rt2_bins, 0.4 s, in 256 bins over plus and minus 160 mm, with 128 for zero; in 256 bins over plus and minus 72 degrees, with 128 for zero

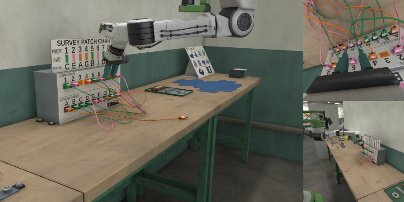R 918 38 211, 39 -7 -92, 18 98 0, 34. Base. Camera -16 1195 449, 50 -83 -24, -86 -52 2

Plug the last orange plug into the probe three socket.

0 69 101 111 127 123 73 142 128 128 128
